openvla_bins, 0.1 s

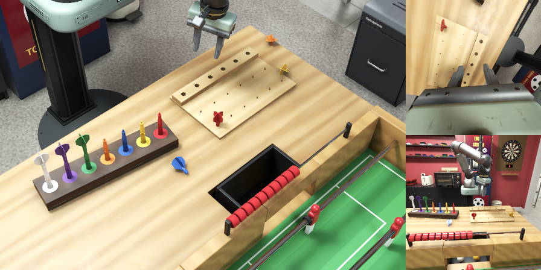R 10 -220 1468, -12 65 75, -93 -35 15, 47. Base. Camera 1130, 1 -65 -76

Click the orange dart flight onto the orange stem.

143 118 141 132 126 117 108 128 128 128
